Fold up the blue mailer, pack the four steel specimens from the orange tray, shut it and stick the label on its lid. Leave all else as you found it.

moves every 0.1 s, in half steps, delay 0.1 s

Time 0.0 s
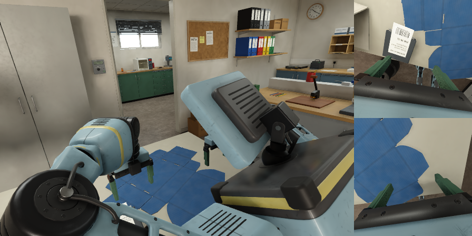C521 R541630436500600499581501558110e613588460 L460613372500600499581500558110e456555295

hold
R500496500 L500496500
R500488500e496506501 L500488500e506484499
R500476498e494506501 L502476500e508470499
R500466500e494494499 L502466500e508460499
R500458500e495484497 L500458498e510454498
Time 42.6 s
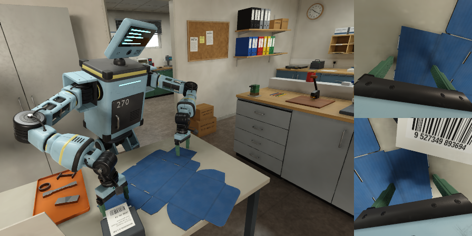C521 R430657399502600503442504418098e361567409 L502657503497600496443495418099e522575574

R503514504 L497512496
R505512507 L494510491
R511510514 L489508484
R516504522 L484502478
R518498523 L484496478
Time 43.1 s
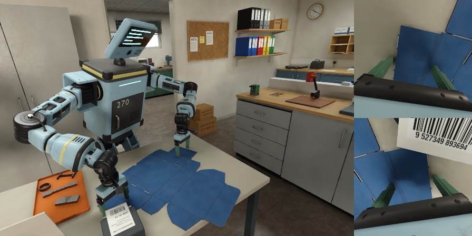C521 R430657400502600503442504419100e361567409 L501657502498600498443497418100e521576573

R516490522 L489490484
R518482521e504488499 L494482489
R524478524 L497476492
R531478529 L503474495
R534482535505498495497 L506478497
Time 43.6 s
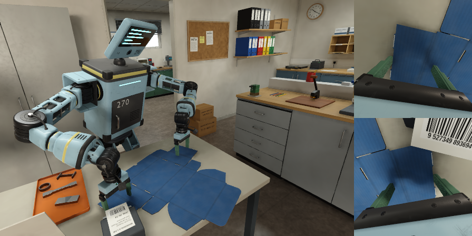C521 R432653402502600503442503419102e362565409 L502655501498600497443497418102e521574573

R541480538505498495497 L510476498
R544478541 L510476498
R546476547 L512474498
R549476549 L510474496
R551474552507498495508 L504472489
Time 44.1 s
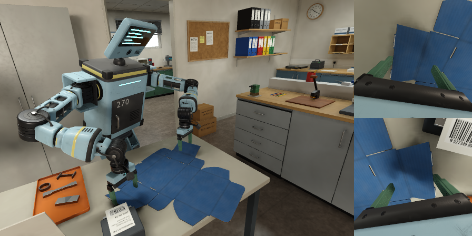C521 R438648407501600502442502419102e367565408 L506649504498600497443497418102e523570577

R550476554 L494474479
R546478555 L482474467
R541480552509498492505e526494498 L475474462494502503497
R532478533 L486470468e499484482
R521476507507498493490 L503468481494500501477
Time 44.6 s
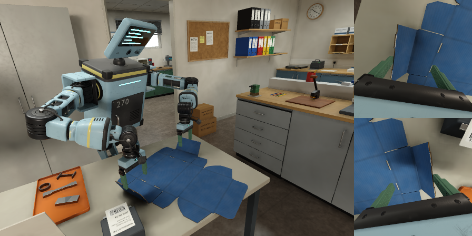C521 R449638419501600501441501419101e375563408 L506640500498600497443497418099e524567575

R521482478501498492478 L526474487495500497500
R520492462495498493464 L539492493497500494470
R523502456493500493500 L549502490496500490500
R526508453491500495470 L552508485498500488470
R528514453491500495500 L552514483498500490500
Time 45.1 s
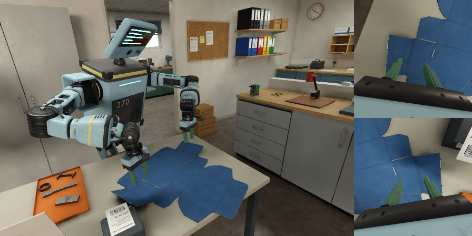C521 R455635413507600500443504418055e377561408 L513635496502600494442496418054e524564574

R530514452491500493470 L552514485498500490470
R528514453489500494500 L550514485498500488500
R529516457489500494481 L548518484498500488482e496502487
R530536462491500495500 L543536480497500492500e492512479
R532556472495500497500 L536554476497500494500
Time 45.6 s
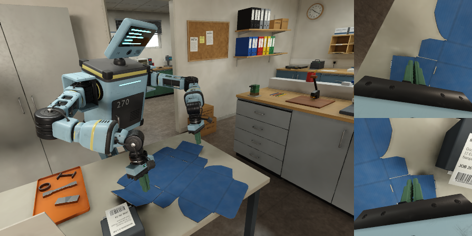C521 R463639400512599491443499418000e383564408 L527639492512599492442501418000e523565571

R526568483 L523570480499500496500
R517570493e532528511 L512570486
R506554499 L503552493
R502532500 L502532500
R500518500 L500518500
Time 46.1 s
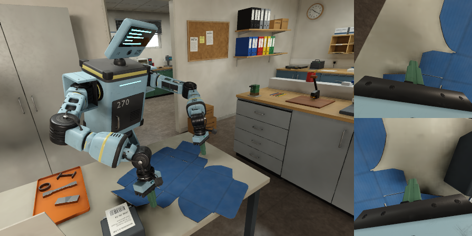C521 R469655396513599489443499418000e391571411 L533655488515599492442502418000e519574564

R500512502 L498514500
R500508500
L500506500
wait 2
R503508504 L497506496
R505508507 L494506491
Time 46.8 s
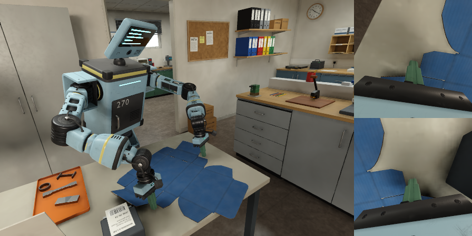C521 R469657396513598489442499418000e392572411 L533658488515598491442502418000e518575564

R511508514500500500500 L489506484
R518506521 L484504478
R518500521 L487498482
R516494520 L491492485
R513482518 L494480487
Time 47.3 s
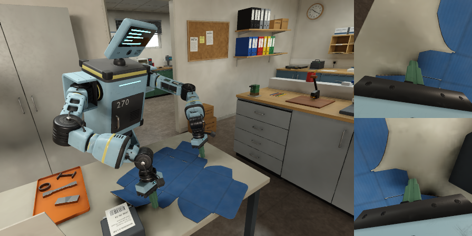C521 R470657398512598488442497419000e393572412 L531658485516598492443503418000e517576561

R513468518 L487466484e503478493
R516460522 L482458479e503472493
R518458525 L480456475
R521462529 L477462473
R519468527 L478470475
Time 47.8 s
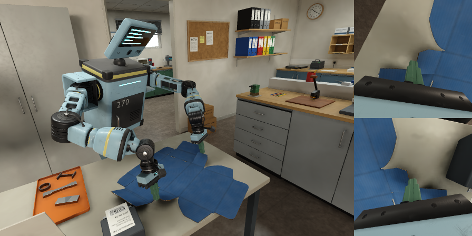C521 R472647400512598487442496419000e393569411 L530648483517598493443504418000e518570560

R508486513 L490486490
R495504493506498497500 L503504508495500505500
R482530475507500495500 L517528528493500505500
R476546468507500495500e480514499 L524544534493500505500
R482552477507500495500 L516552524493500505500
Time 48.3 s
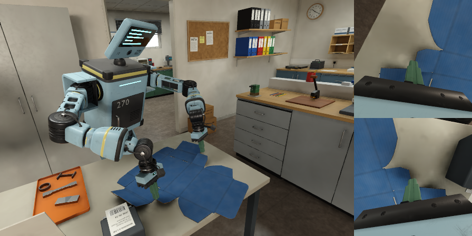C521 R471648399515599491442501418000e391569410 L531649485514598489443499418000e519570563

R495550493509500492500 L505552507491500506500
R506534509511500492500 L495534493489500508500
R513508518513500492500 L489508482487500508500
R518484525522500484500 L484482476478500514500
R519470527529500479500 L479468473469500521500e512502534
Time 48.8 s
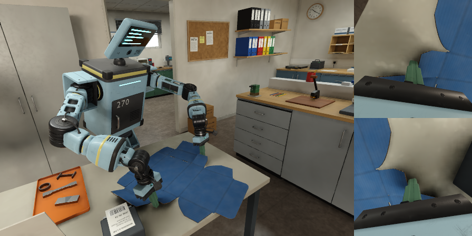C521 R471656399522598501443514419000e389573411 L531656484507598479443487419000e519577567

R527460540536500476500 L469460463464500526500e510506533
R535458553536498476500 L461458450464502526500e504514522
R543470562524498484500 L455470441477502518500e494512491
R542476558 L459476440493500505500
R545492561492500503500 L457492440509500492500
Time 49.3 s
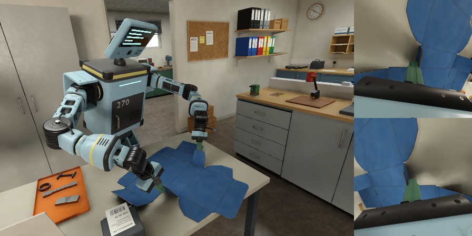C521 R479645410539589525448544426000e385575411 L523646473489589455449456426000e520579573

R542510558480500514500e558484508 L460510444520500484500
R535522549473500521500 L467522451527500481500
R529530540469500521500 L473530458531500479500
R521534529472500517500 L479534471525500482500
R513534518478500514500 L487534482520500484500
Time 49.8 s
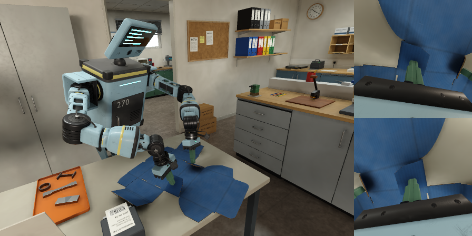C521 R489650424525597506444520420000e400572414 L513651459503597475443481420000e510576550

R506530511486500511500 L494532491514498489500
R503522508491500506500 L495522495509500492500
R500512502496500503500 L498510498
R500506502500500502500 L498504498502500500500
R496480499504500501500 L501480504501500504500
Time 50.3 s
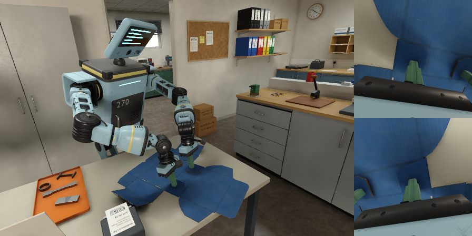C521 R490654426519598496443507418000e408573418 L512655458511598484443493418000e501578540

R491450493506500501500 L502448510497500507500e534466523
R484418487508500499500 L506418521495500507500
R470410489508498501500e459452474 L500410535499500508500
R440428492505498507500e445456473 L488428561505500507500
R410452495502500512500e429466474 L474452588509502507500
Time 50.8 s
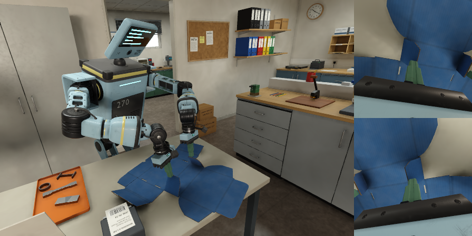C521 R484637423518598501443511418000e402566413 L512638464505598483443489418000e510569547

R384478499500500514500e417478478 L462478610513502506500
R369498504501500516500e408486481 L452498624517500505500
R365514507501500518500 L448514624517500507500
R361522507503500518500 L446522627518500509500e524504571
R366524509503500518500 L446524625516500509500e520504570
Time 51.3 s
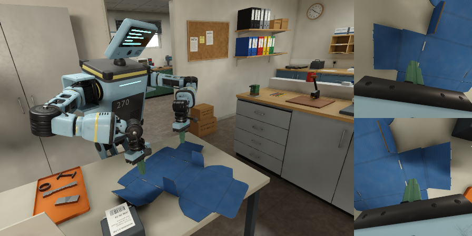C521 R455634424506600501442504418000e379560407 L502635491501600494443495418000e522564567

R368528512503500518500 L445528619515500508500e515510564
R390546519502498514500 L446548600514500508500e506526546
R418560520502500510500 L454562573509500507500
R452574518501500508500 L466574540507500503500
R480572512 L480572516
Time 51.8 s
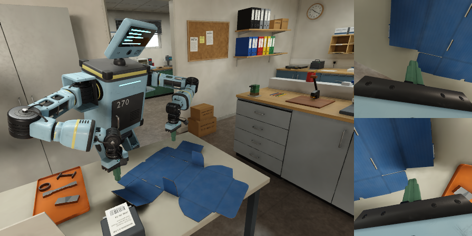C521 R423646428493600503442498418000e358562409 L487647520494600506443501418000e525569582

R495554505 L492554501
R498534502 L498534500
R498520502 L500520502
R500510500 L498512502
hold
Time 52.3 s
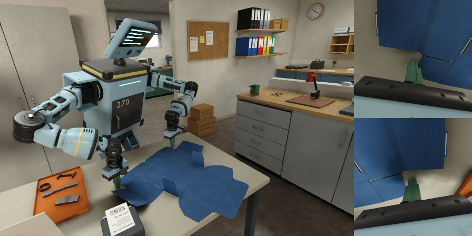C521 R421657429492600503443498418000e361566409 L485657521494600506443502418000e523576581

R500508500 L500506500
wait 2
R505508503 L497506496
R507508507 L495506493
R513508516 L492506487
R518506523 L487504482
R518502523 L487500482
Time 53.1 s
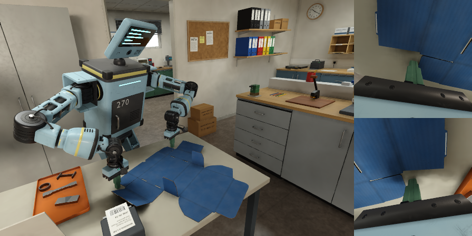C521 R422657430491600502442497419000e362567409 L485657520495600507443503418000e523576580

R516494520 L491494485e500492488
R515484518 L494482487
R515472518 L489470486
R516462522 L483460481
R517458526e504482497 L482456477
